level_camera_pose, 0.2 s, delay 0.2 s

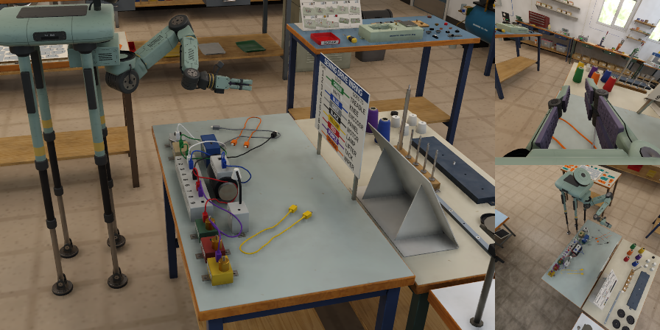R 6 880 2290, 94 20 29, 33 -26 -91, 26. Base. Camera 1060, 1 49 87, 100 -1 0
R502720822594520529533474409026 B500500500

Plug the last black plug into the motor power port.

R506725816587537532546456423026
